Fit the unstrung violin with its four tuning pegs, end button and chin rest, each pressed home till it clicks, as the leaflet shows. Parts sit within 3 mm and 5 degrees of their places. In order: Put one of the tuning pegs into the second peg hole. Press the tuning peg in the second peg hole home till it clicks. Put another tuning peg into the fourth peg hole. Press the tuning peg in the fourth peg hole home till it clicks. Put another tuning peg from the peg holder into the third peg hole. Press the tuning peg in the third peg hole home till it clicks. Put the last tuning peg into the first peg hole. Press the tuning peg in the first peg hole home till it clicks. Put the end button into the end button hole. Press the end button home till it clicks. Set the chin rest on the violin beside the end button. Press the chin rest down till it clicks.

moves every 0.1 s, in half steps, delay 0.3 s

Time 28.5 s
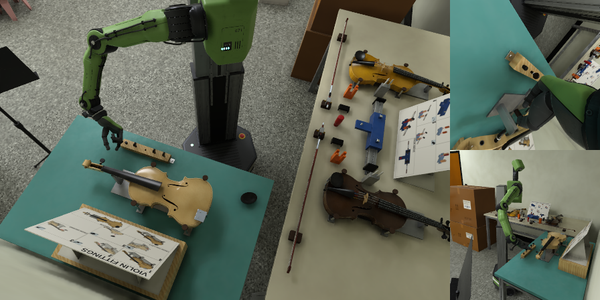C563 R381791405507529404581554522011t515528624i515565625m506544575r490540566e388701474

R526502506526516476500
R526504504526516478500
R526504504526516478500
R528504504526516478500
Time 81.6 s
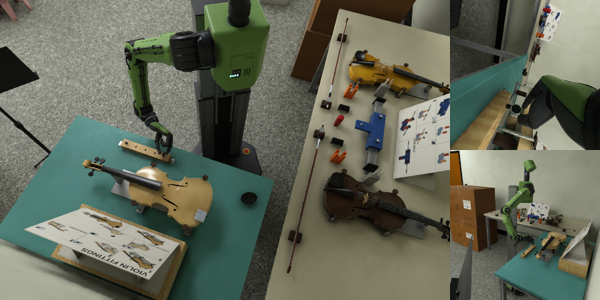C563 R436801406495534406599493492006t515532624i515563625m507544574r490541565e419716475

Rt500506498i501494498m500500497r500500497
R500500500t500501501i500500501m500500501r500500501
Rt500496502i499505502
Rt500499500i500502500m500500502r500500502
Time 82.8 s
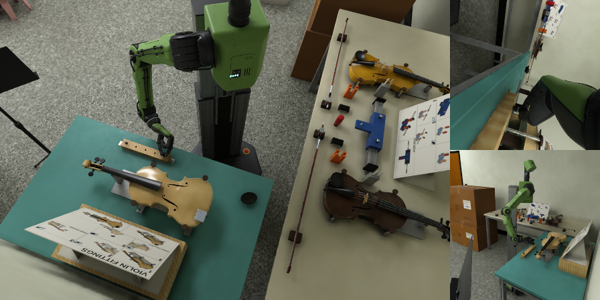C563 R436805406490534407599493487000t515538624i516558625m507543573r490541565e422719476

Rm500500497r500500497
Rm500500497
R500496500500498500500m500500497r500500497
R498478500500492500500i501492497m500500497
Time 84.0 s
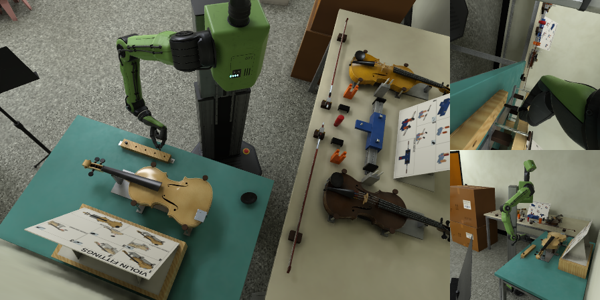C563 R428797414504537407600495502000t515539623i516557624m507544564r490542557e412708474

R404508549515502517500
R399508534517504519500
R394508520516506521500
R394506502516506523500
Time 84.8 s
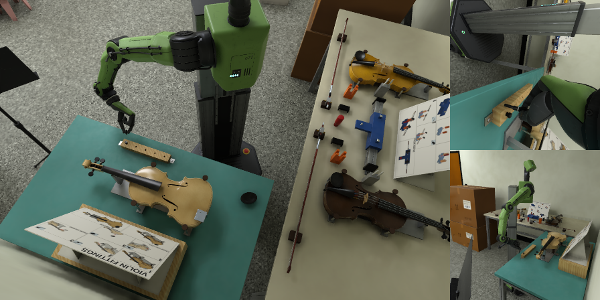C563 R387799431493555417598518503000t515539623i516557625m507545563r490542556e405705466

R403508454514516531500
R408508451511518533500
R414510447511518533500
R420510448509520533500
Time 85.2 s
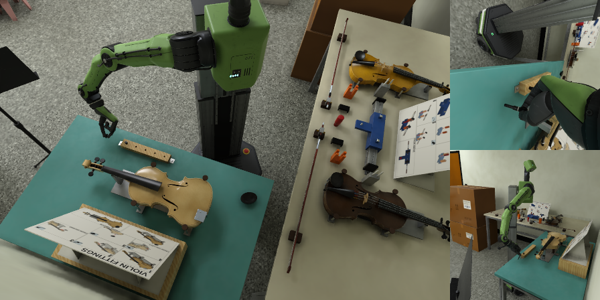C563 R364800425475560424593538499000t515539623i516557625m507545563r490542556e401705457

R426508448507522533500
R430506448507522535500
R436504451505522535500
R439500453504522532500
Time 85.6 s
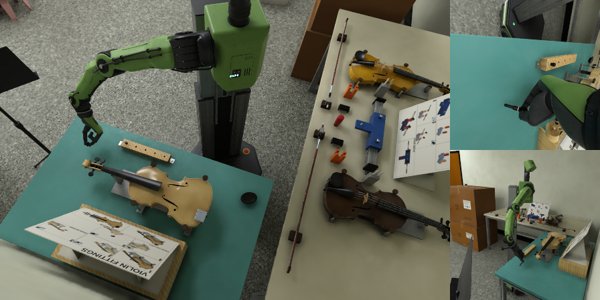C563 R345801414452557434581558492000t515539623i516557625m507545563r490542556e399706449

R442496451504522532500
R446492452504524532500
R449488454502524532500
R453484454502524530500
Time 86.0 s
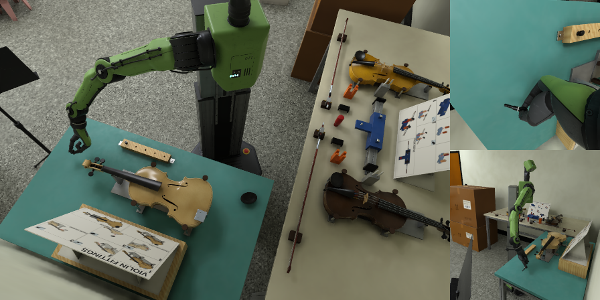C563 R330802405430545445563576483000t515539623i516557625m507545563r490542556e398708443

R455478454502524530500
R457472455504526530500
R461468457504526528500
R468464453504528526500
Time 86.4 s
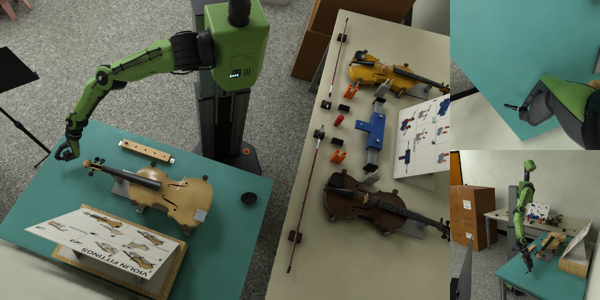C563 R318798395413528459540588475000t515540623i516557625m507545563r490542556e399711436

R474460452504530524500
R486462451506532521500
R500466450509534517500
R518474451511536511500
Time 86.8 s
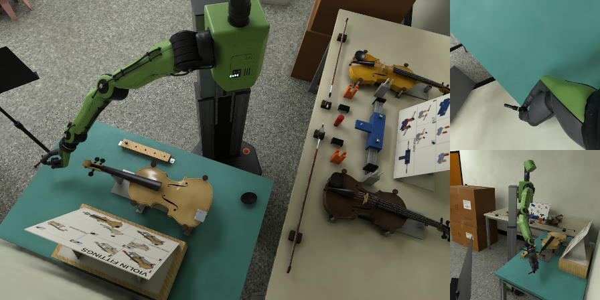C563 R309791387403509477516595472000t515540623i516557625m507545563r490542556e401714427

R534478454512536505500
R547482460512536499500
R557482464510536495500
R567484469511538491500
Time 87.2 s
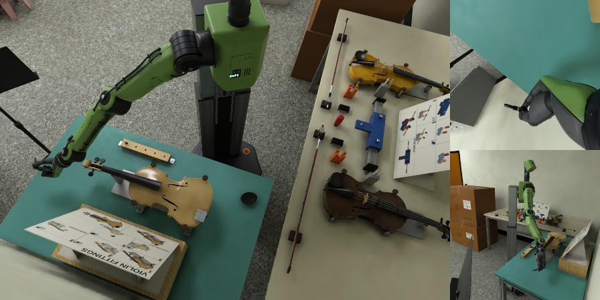C563 R309783377400498502497597476000t515540623i516557625m507545563r490542556e405717414

R574486472511536489500
R582488474509536487500
R590490477507536487500
R598498478507534487500
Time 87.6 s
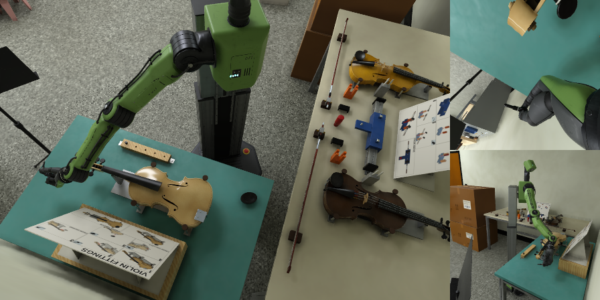C563 R318781371403499524495599485000t515540623i516557625m507545563r490542556e410718402

R602508478505530486500
R602522478501524488500
R600534478497520490500
R592542481497514492500
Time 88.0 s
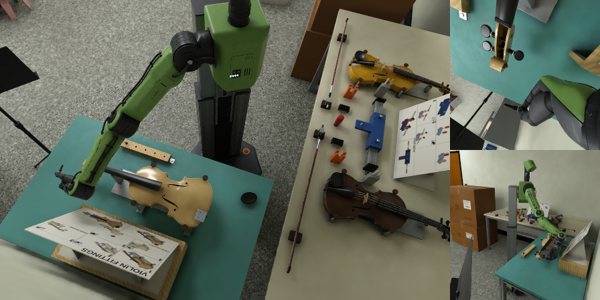C563 R339779366414507551503600492000t515540623i516557625m507545563r490542556e415719393

R577540488496508496500
R552528502
R529516512500502504500
R511506511
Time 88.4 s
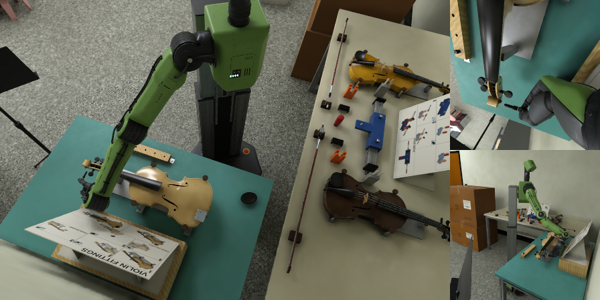C563 R358785362423513562509599491000t515540623i516557625m507545563r490542556e423724389

R504502506
hold
hold
hold
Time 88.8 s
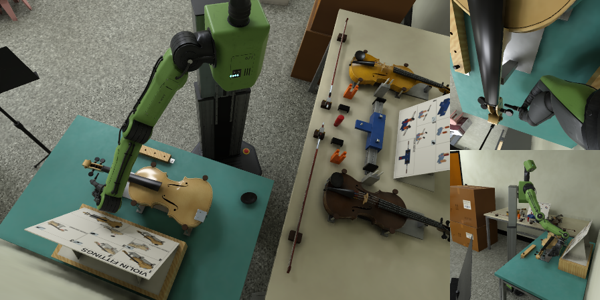C563 R368790363424514564509599489000t515540623i516557625m507545563r490542556e425728392

R498498502500500502500
R498498506498502504500
R499500510500502504500
R503500510
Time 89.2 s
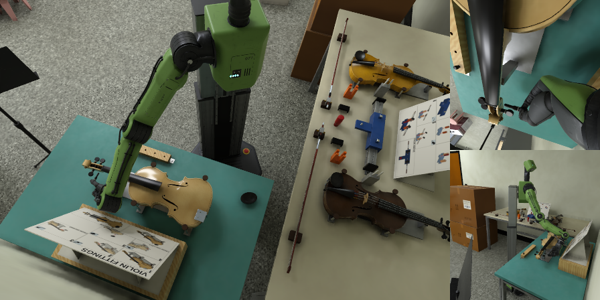C563 R368790363424513564508599489000t515540623i516557625m507545563r490542556e425728392

R503500508502500502500
R503500508
R503500508500500502500
R504500506500500502500
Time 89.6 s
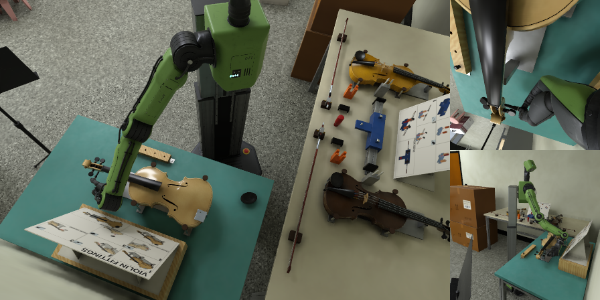C563 R368790364424512564506599489000t515540623i516557625m507545563r490542556e424729394

hold
hold
hold
R502500506500500502500
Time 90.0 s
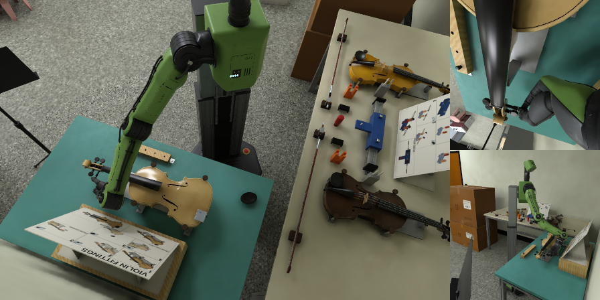C563 R369790366424510564505599489000t515540623i516557625m507545563r490542556e424729396

R503500510502500502500
R505500514502500502500
R507500515502500502500t501508497i502491497r500501500
R507500517502500504500
R505498514
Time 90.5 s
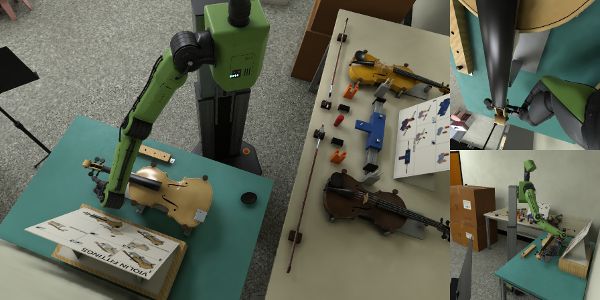C563 R369790367424510564504599489000t515540623i516557625m507545563r490542556e424730397

hold
Rt503506499i501493498
R502500502t501502499i500498499
R500500500t500499500i500501500
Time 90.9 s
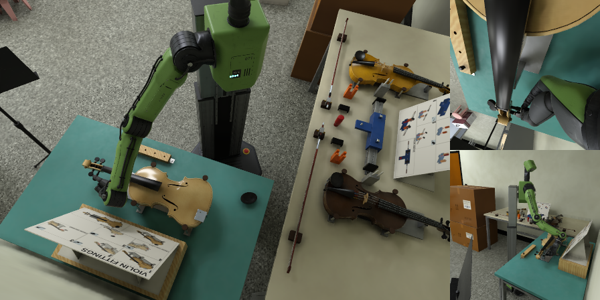C563 R370790369423508564502600490000t513540623i516557625m507545563r490543556e423731400

Rt500498500i500502500
R500500498t500497500i500503500
R497500486498500496500t500496500i500504500
R494498473496500494500t501493500i499505500m500499505r500498504
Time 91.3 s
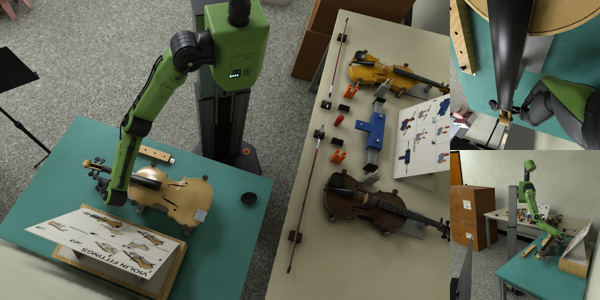C563 R370790369424507564502600491000t513539623i516558625m507545563r490543556e423731400

R491492467496500494500t501493501m500499504r500499505
R490486471498500496500t501494501m500499508r500499505
R493480481m500500505r500499505
R498478496500500502500r500499505
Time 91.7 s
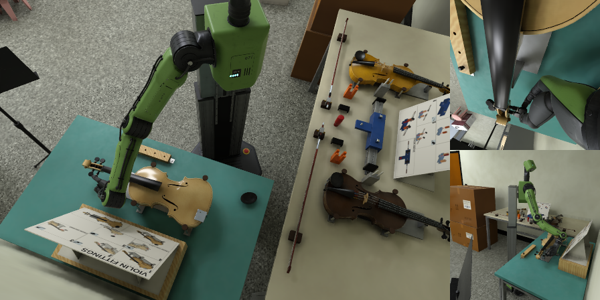C563 R369790367424510564504599490004t513535623i516563625m507545563r490543557e424730397

R504484506502500504500t501499500m499500502r500499504
R507494517504500504500m499500502r500499502
R508498521504500506500m500500502
R510498521502500506500m500500502
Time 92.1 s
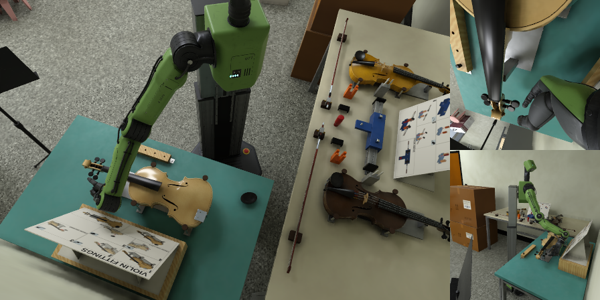C563 R368787363424511564506599489010t514529624i516565625m507544570r490541563e423728394

R510500525504500506500m500500502
R510502527
R508502527i500498500
hold
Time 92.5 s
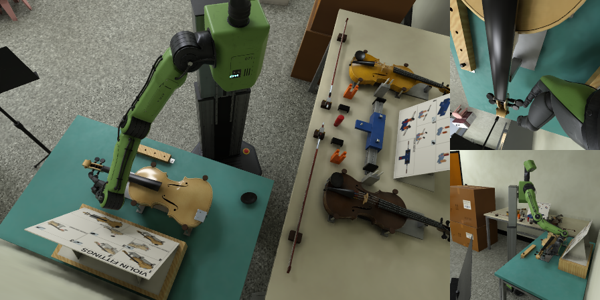C563 R369785365423508564501599490011t515529624i515566625m506543573r490540566e422729398

R504502524504504500500
R503500516i501497500
R498500504502502496500
R495502492502502494500i501496500
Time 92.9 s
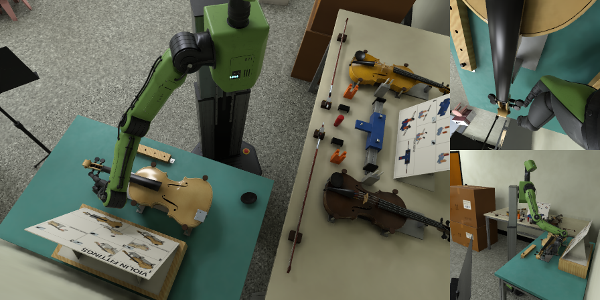C563 R370785367423506563499600490011t515529624i515566625m506543574r490540566e422730401

R491500485501502492500
R493500483498500494500
R497500486i500501500
Ri499502500
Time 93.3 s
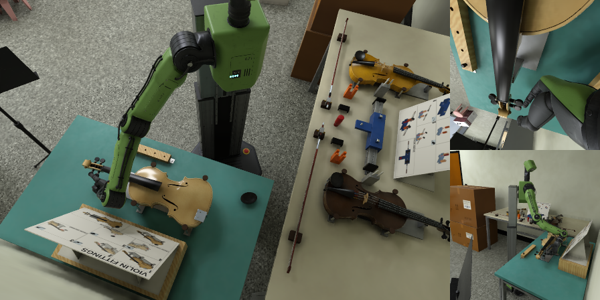C563 R369785366424507564501600490010t515529624i515564625m506543574r490540566e422730399

hold
hold
R476492504498496506500t500498500i500503500
R447486508495490512500
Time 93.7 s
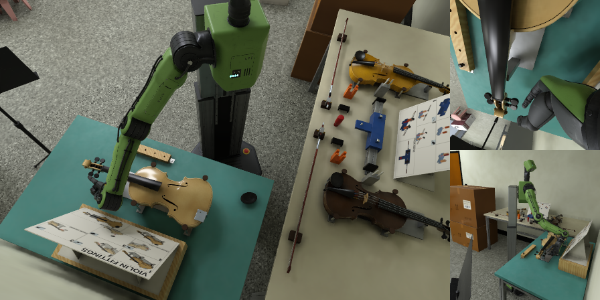C563 R368786364424510564504599490010t515529624i516564625m506543574r490540566e423728396

R423482514493484515500i500502500
R408482519491480517500
R400484524488478519500
R399488530488478519500
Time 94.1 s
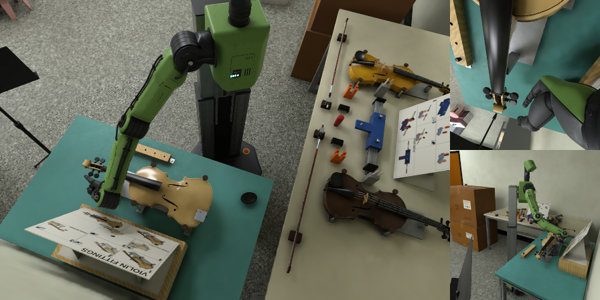C563 R363784364422508561500599488013t515527624i515566625m506544574r490540566e420727398

R401492534491476517500
R401494538491474515500
R402496545489472513500
R406496551489470511500
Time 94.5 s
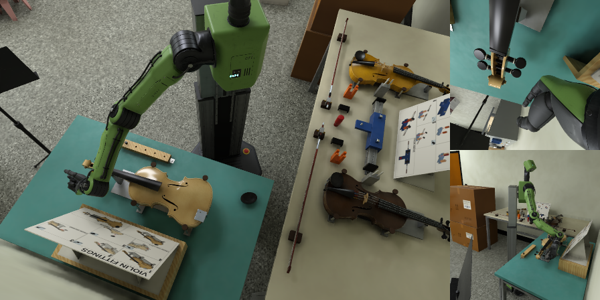C563 R345781368414502551491598481013t515527624i515567625m506544574r490540566e412723406

R415502556487468507500
R429508559488466499500
R455520559491466491500
R480532557493468483500
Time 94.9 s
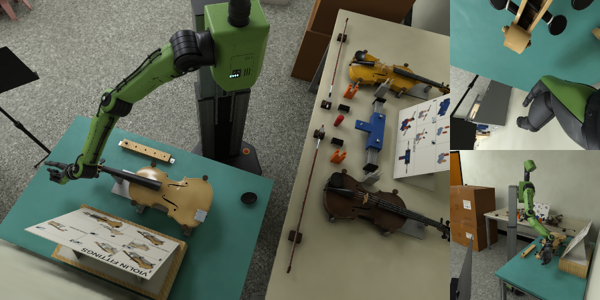C563 R322779377405494531484594470013t515527624i515567625m506544574r490540566e404717416

R500540550494470477500
R513542543494474473500
R521544538496474472500
R525542534496476472500
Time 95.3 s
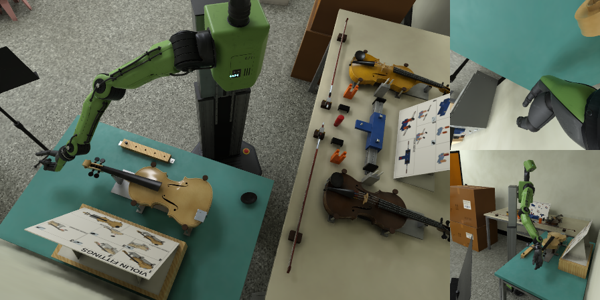C563 R311783388400501508497592461014t515527624i515567625m506544574r490540566e399710428

R527536534496476470500
R530530532494476469500
R532526531494476471500
R536522529494478471500
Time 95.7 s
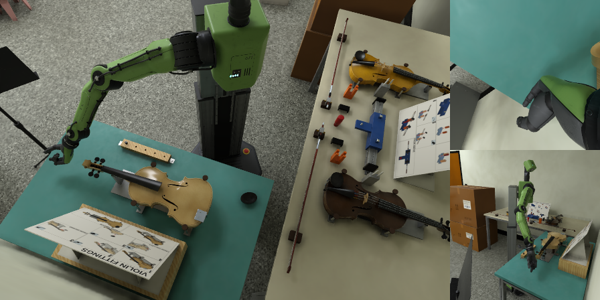C563 R314793395403520489523589460014t515527624i515567625m506544574r490540566e397707435

R540518529492478471500
R542514529492478471500
R546508530490476471500
R550504530490476471500
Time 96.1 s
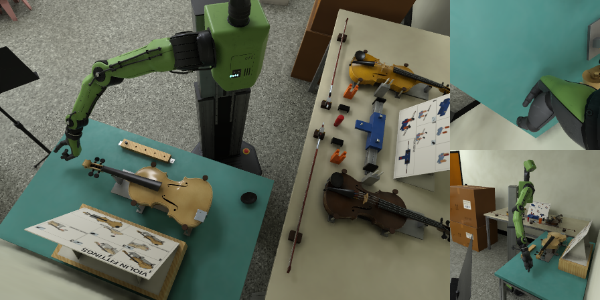C563 R321799401413540472548579463014t515527624i515567625m506544574r490540566e397706440

R556500532488478471500
R560498531488480471500
R564494531486480471500
R566490531486480471500
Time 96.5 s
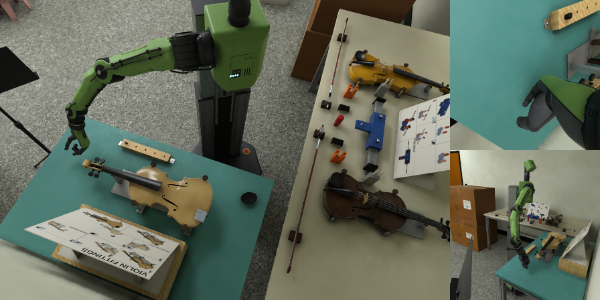C563 R331802407429554455569565468014t515527624i515567625m506544574r490540566e398707444

R570488529486480471500
R574488528484482471500
R580490528484484471500
R584490527482484471500
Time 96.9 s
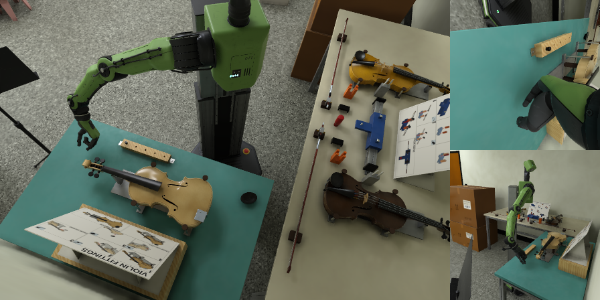C563 R345802413449562441585545474014t515527624i515567625m506544574r490540566e400708448

R592496523482486471500
R597502520482488473500
R593510515484490477500
R585514511485494483500
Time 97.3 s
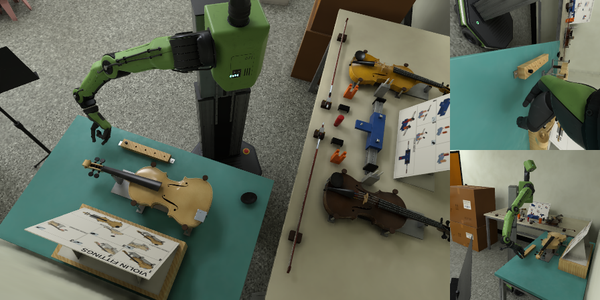C563 R362800419471564428596523482014t515527624i515567625m506544574r490540566e402710453

R568514505489496487500
R550510502493498491500
R526504500
hold
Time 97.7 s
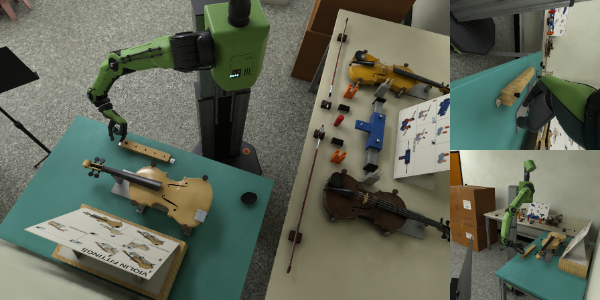C563 R380801422485559421599506486014t515527624i515567625m506544574r490540566e407713459

hold
hold
hold
R502510500500506498500t500502500i500497500
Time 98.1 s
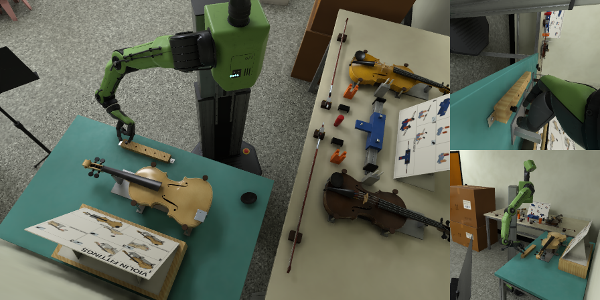C563 R389803423489556418599501487014t515527624i515567625m506544574r490540566e408714462

R504520500500510498500t500504500i500496499m500500499
R504524500500512498500t500502500i500498500m500500501
R502520500500510500500t500503499i500496499m500500499
R502514500500506500500t500499500i500501500m500500501
Rt500503499i500497499m500500499
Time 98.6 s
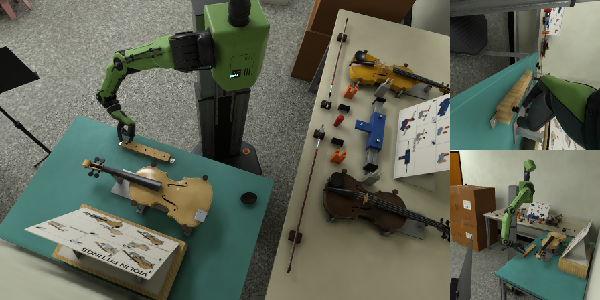C563 R389805423486556418599500483011t515528624i515565625m506543574r490540566e410716462

Rt501507499i501494499m500500497r500500498
Rt500501501i500499501m500500501r500500501
Rt500501501i500499501m500500501r500500501
Rt499498501i499502501r500500501
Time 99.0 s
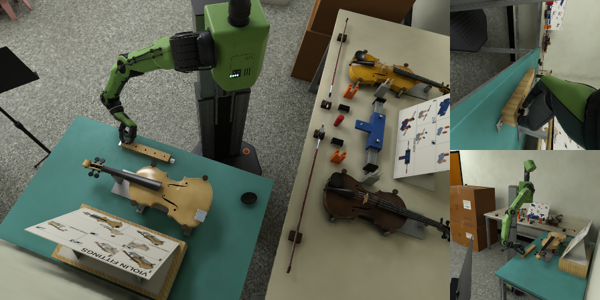C563 R389808423483556419598500479008t515530624i516563625m506543574r490540566e412719461

Rt500505498i500494498m500500499r500500499
Rt500503500i500497500m500500501r500501500
Rt500503500i501496500r500500501
Rt500501500i500499500m500500501r500500501
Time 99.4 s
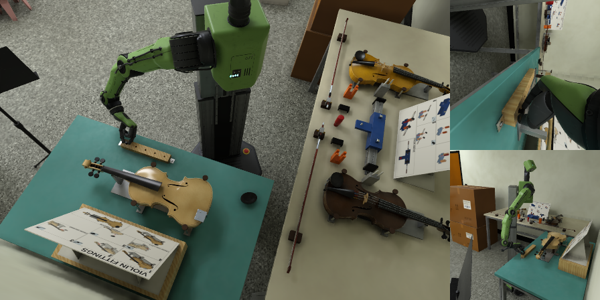C563 R389808423483556419598500479005t515533624i516561625m506543574r490540566e412719461

Rt501505498i501495498m500500498r500500498
Rt501510497i501491496m500500497r500500497
Rt501509497m500500497r500500497
Rt501510497i502491497m500500497r500500497
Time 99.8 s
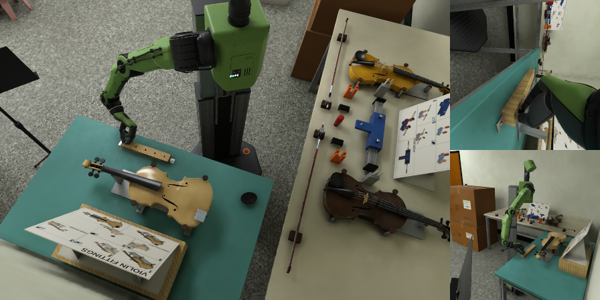C563 R389808423483556419598500479002t515534624i516559626m506543575r490540566e412719461

Ri501491497m500500497r500500497
Rm500500497r500500497
Rm500500497r500500497
hold
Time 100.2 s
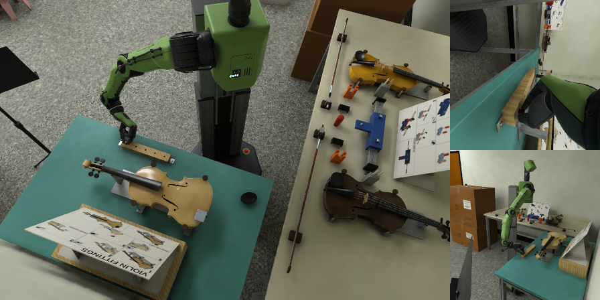C563 R389808423483556419598500479000t515535624i516558624m506543571r490540563e412719461

R500496500m500500497r500501497
R500484500500492500500
R498468500500486500500m500500497r500501498
R496452502498482496500
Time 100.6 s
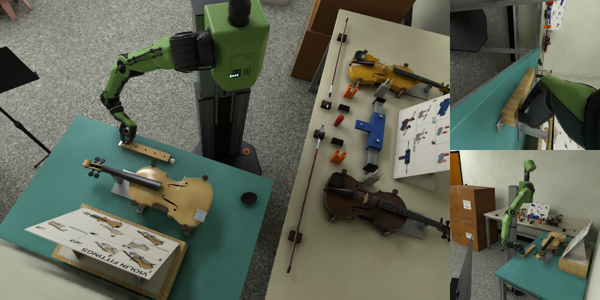C563 R389808423483556419598500479001t515535624i516558625m507544568r490540559e412719461

R496442502497480492500m500501497r500501499
R496438500495480490500
R498440500493482487500
R500452500493486489500
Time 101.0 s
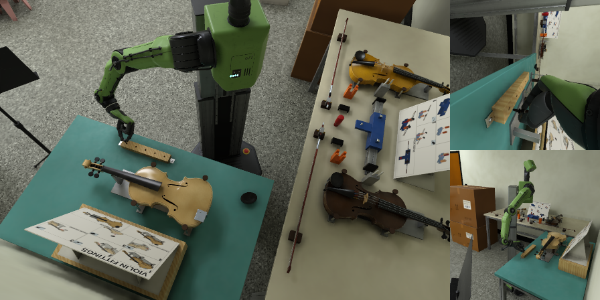C563 R389800423492556417599497489001t515535624i516558625m507544565r490542557e408714462

R500464500495490492500
R500480500498494496500
hold
hold
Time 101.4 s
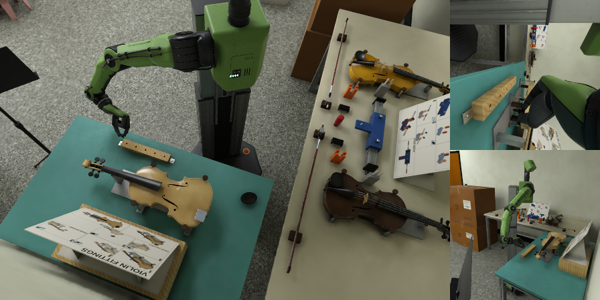C563 R389789423507552415599489501001t515535624i516558625m507545563r490542556e404708460

hold
B499500503
B494500513
B488500527
R500498500 B482499540
